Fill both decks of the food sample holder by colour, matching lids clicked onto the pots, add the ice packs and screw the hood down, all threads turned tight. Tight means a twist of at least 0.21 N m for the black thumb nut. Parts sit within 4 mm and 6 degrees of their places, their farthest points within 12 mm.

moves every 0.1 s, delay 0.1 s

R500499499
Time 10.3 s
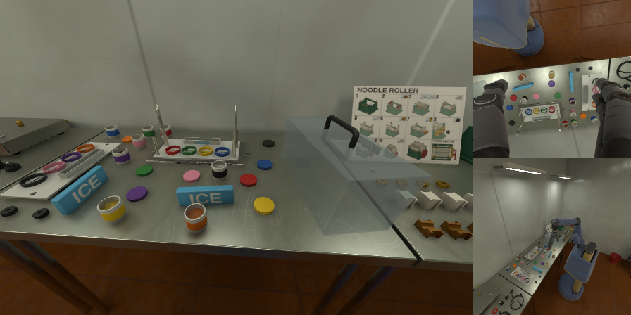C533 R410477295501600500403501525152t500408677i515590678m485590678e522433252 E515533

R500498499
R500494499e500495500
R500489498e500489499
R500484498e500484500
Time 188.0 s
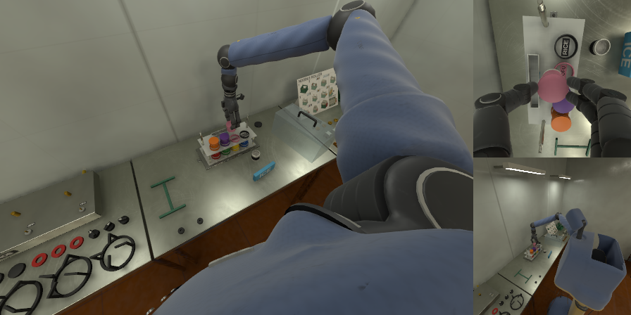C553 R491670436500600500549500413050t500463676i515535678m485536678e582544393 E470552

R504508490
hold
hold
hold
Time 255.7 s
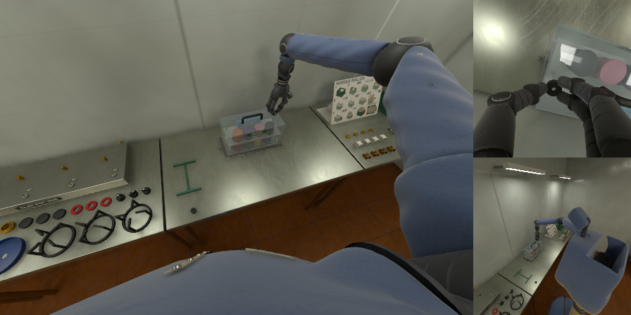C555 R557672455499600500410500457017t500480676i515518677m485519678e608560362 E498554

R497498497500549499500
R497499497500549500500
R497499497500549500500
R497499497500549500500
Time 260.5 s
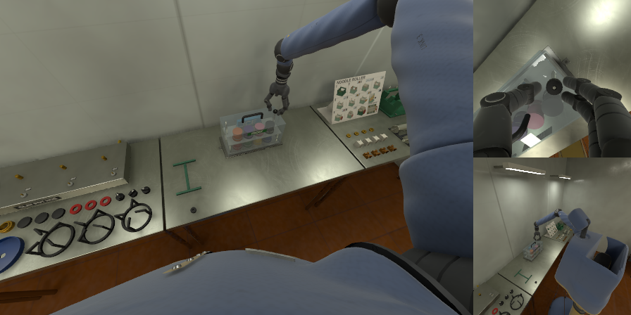C555 R556671455500600500593499463036t500470677i515528678m485529678e590525365 E498554

R499499497500453500500t500502500i500498500m500499500e497506502
R499499497500453501500t500505499i500496499m500496499e499506502
R499499497500453500500t500500501i500500501m500500501e498506502
R499499498500463500500t500504499i500497499m500497499e499508502
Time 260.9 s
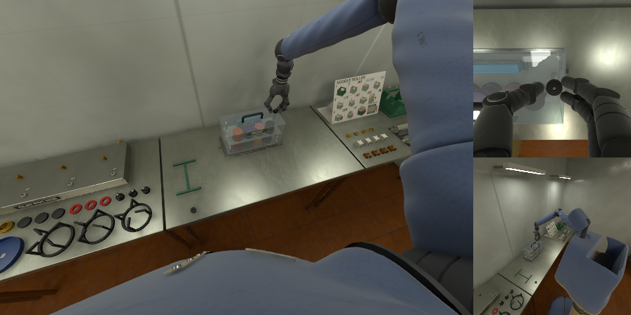C555 R556671454500600500595500532028t500475676i515525677m485526677e590523365 E498554

R499499499500482500500t500501501i500498501m500498501
Rt500504500i500496500m500496500e502512502
R499498498t500503501i500496501
Rt500504500i500495500m500501500e505513501
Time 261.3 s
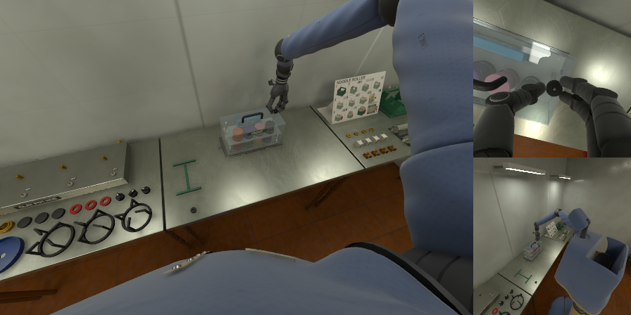C555 R556671455500600500584500555024t500477676i515523678m485524678e591524365 E498554

R499499498t500502499i500498499m500498499
R499500498500511500500t500507497i500494497m500494498e507520502
R498499499500530500500t500512495i500490496m500490497
R499499499500544500500t500513495i500489496m500488497
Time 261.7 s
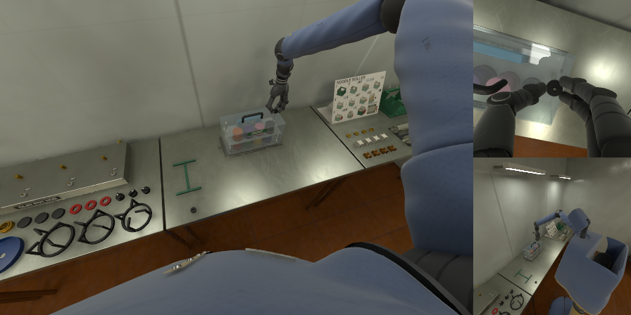C555 R556671455500600500590500544020t500480676i515521678m485523678e595528364 E498554

R499498499500550500500i500489497
R499499499500553500500
R499499499500553500500
R499499498500553500500
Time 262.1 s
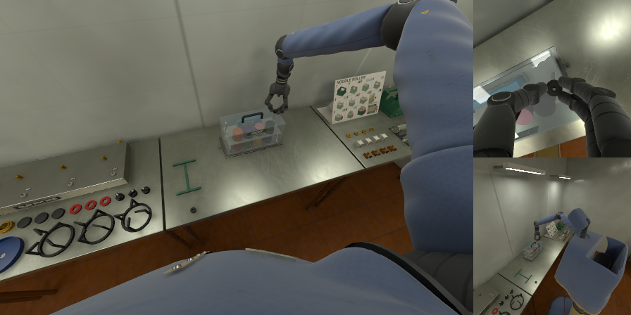C555 R556671455500600500598500480018t500480676i515520678m485522678e600537364 E498554

R499499498500554500500
R499499498499553500500
R499499497499550500500e498517502
R499499497500546499500
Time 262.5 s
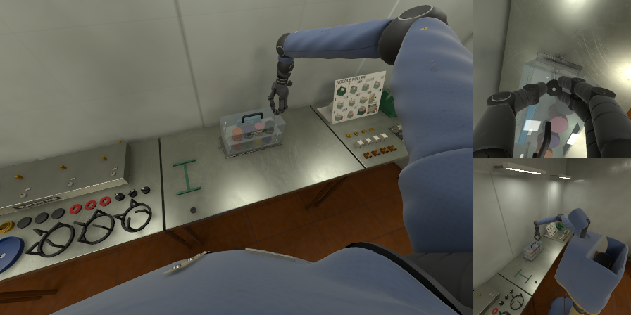C555 R556671455499600500546500411018t500480676i515519678m485521678e604545363 E498554

R498499497500544499500
R499499497500545500500e500517501
R499499498500548500500
R498499497500551500500
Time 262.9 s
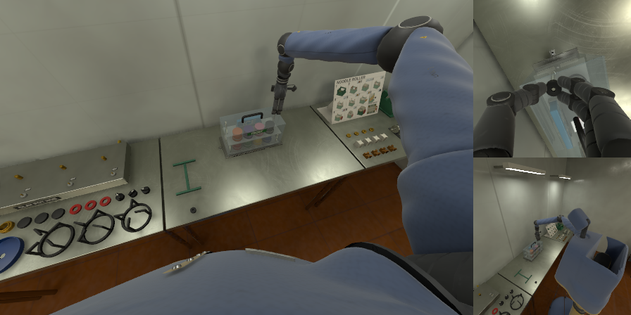C555 R557671455500600500480500402018t500479676i515518678m485520678e606550363 E498554

R498499497500551500500
R498499497500550500500e498516500
R498499497500549500500
R498499497500549500500
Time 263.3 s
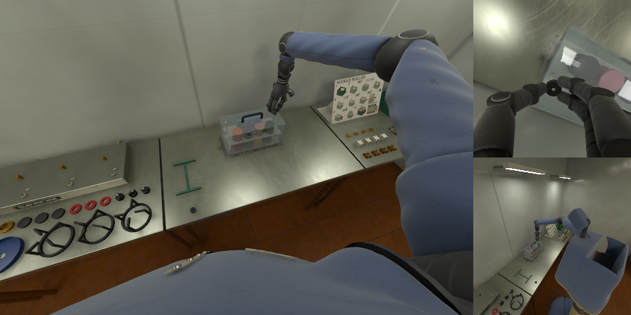C555 R557671455500600500418500443018t500479676i515518677m485520678e608556362 E498554

R498499497500549500500
R498499497500549500500
R497499497500549500500e495512502
R497499498500550500500
